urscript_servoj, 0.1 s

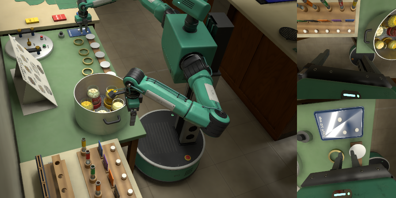R joints 93 69 -110 73 -84 74 -103, 586 -620 76, -1 0 -100, -96 -26 1, 26. L joints 142 76 -122 113 107 -103 35, 454 442 345, 0 0 -100, -1 -100 0, 110. Torso joints 587. Base. Camera 698 1337 1392, -24 -66 -71, -97 22 12
servoj([1.6146, 1.2130, -1.9116, 1.2789, -1.4638, 1.2931, -1.7905]) # right
rq_move(195) # right
servoj([2.4813, 1.3341, -2.1380, 1.9773, 1.8750, -1.7893, 0.6079]) # left
rq_move(0) # left
set_torso([0.587])
set_base([0.000, 0.000, 0.0000])

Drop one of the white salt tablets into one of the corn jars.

servoj([1.5424, 1.1714, -1.8946, 1.0874, -1.4150, 1.2516, -1.8840]) # right
set_base([0.000, 0.000, -0.0005])
